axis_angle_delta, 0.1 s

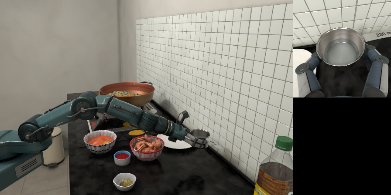R 402 -699 110, 54 -73 -42, -80 -59 0, 68, tips 0 -43 122, 10 40 123, -10 38 123. Camera -405 -855 536, 86 41 -30, 43 -90 0

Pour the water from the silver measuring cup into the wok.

position: 1.9 2.6 3.7; rotation: 0.02 0.01 1.00 2.5; gripper: 5.3; thumb: 0.0 2.3 -0.3; index: 0.0 -1.9 -0.2; middle: 0.0 -1.9 -0.2
